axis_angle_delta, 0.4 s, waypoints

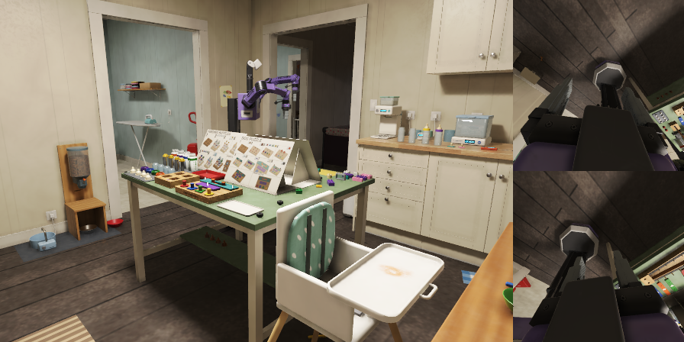R 399 -197 311, 0 0 -100, 30 -95 0, 55. L 476 253 461, 0 0 -100, 0 -100 0, 94. Base. Camera 504 -3175 504, -12 97 -22, 99 12 0

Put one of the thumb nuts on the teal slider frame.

right position: 0.0 -0.1 0.0; rotation: 0.23 -0.65 0.73 0.7
left position: 0.0 -0.2 0.0; rotation: 0.98 -0.22 0.01 0.1
base: 12.7 -1.5 -14.0
